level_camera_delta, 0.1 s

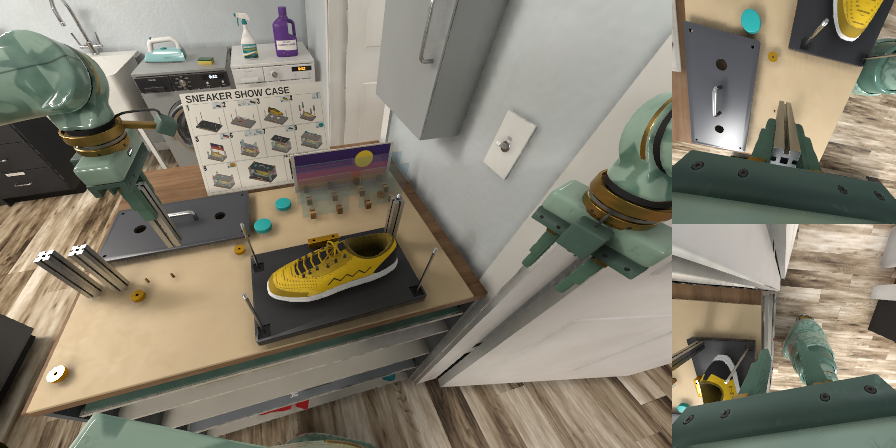R 305 316 202, 0 100 0, 53 0 -85, 38. L -327 312 330, 0 100 0, 25 0 -97, 24. Base. Head 9 47. Camera 1414, 0 73 68, 100 0 0

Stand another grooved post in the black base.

R500500500 L547474506500499499490 B500500500
